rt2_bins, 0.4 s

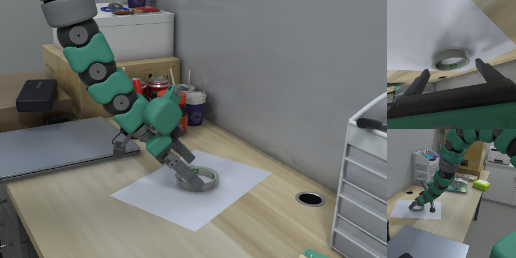R 679 256 35, 63 26 -73, -37 93 0, 110. Camera 885 -623 472, -21 91 -36, 97 24 3

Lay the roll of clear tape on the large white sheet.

0 100 117 175 128 128 128 0
